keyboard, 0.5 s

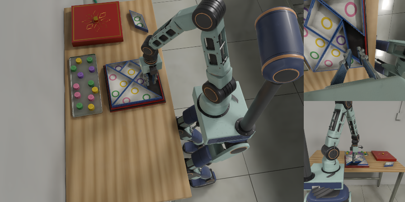R -15 1307 839, -1 100 0, 95 1 31, 22. Base. Camera 1378, -1 88 48, 100 1 0

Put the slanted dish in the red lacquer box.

B -1 -9 0.0
